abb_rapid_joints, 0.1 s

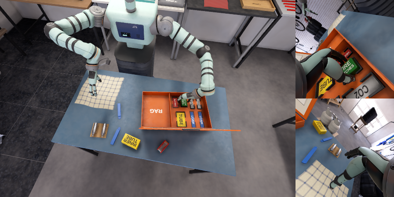R joints 98 55 -74 107 -145 94 -132, 557 -99 190, 0 0 -100, 100 0 0, 81, tips 13 -10 103, 18 89 104, 3 90 105. L joints 27 71 -14 78 139 -99 -53, 460 441 23, 2 1 -100, -17 99 0, 48, tips 12 -8 105, 18 -69 105, 3 -69 105. Torso joints 212. Base. Camera 961 256 879, -49 -7 -87, -17 99 2
T_ROB_R: MoveAbsJ [97.9,55.2,-73.9,106.8,-145.1,94.1,-131.7], vmax, fine, tool0;
T_ROB_R: g_MoveTo 80.6;
T_ROB_R: Set_thumb [12.6,-10.3,103.3];
T_ROB_R: Set_index [17.8,89.0,104.3];
T_ROB_R: Set_middle [3.4,89.6,105.3];
T_ROB_L: MoveAbsJ [27.3,71.1,-14.4,77.5,138.5,-98.6,-52.5], vmax, fine, tool0;
T_ROB_L: g_MoveTo 48.4;
T_ROB_L: Set_thumb [12.4,-7.9,104.8];
T_ROB_L: Set_index [17.7,-68.9,105.4];
T_ROB_L: Set_middle [3.3,-69.0,105.5];
Set_torso [212.2];
Set_base [0.0,0.0,0.0];

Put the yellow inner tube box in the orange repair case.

T_ROB_L: MoveAbsJ [27.4,71.5,-14.3,77.6,139.0,-98.9,-52.3], vmax, fine, tool0;
T_ROB_L: g_MoveTo 48.6;
T_ROB_L: Set_thumb [13.1,-8.3,104.8];
T_ROB_L: Set_index [17.6,-68.9,105.4];
T_ROB_L: Set_middle [3.4,-69.1,105.4];
Set_base [-0.1,0.0,0.0];
